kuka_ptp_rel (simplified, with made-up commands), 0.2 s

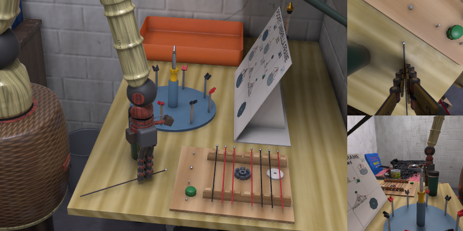R joints 3 14 43 108 2 13 141, 444 -21 886, 1 1 -100, 56 -83 0, 2. Torso joints 324. Camera 651 -1213 1831, -9 85 -52, 99 12 2

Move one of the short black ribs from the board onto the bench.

PTP_REL {A1 0.01, A2 1.19, A3 0.67, A4 -0.51, A5 -1.56, A6 -1.11, A7 2.12}
GRIP(0.0)
